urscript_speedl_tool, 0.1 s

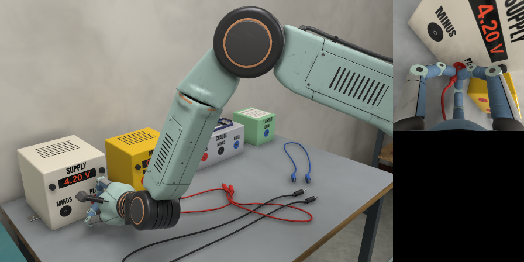R -233 473 762, -62 36 70, 54 -46 71, 6, tips 0 -14 132, 5 3 128, -12 7 132. Base. Camera 514, 0 36 93, 100 0 0

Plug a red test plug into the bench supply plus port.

speedl(in_tool([0.003, 0.000, 0.008, 0.00, 0.00, 0.00]), a=5)
rq_move(255)
set_thumb([0.000, 0.013, -0.011])
set_index([0.000, 0.000, 0.000])
set_middle([0.000, 0.000, 0.000])
set_base([0.000, 0.000, 0.00])
